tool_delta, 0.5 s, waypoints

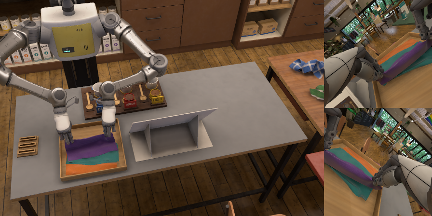R -416 1322 967, 6 98 -20, 26 -21 -94, 0, tips 17 43 136, 26 54 136, 7 55 136, -11 47 60. L -230 1321 1012, 3 98 -21, -13 21 97, 0, tips 17 -41 135, 27 -53 135, 8 -53 136, -11 -47 60. Base. Camera 2231, 3 74 67, 100 -3 0

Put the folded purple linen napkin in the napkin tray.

R502470519500500500500t503521493i498492497m499492496r500499500 L502530519500500500501t502481494i497508497m498508495r500501500 B500500500
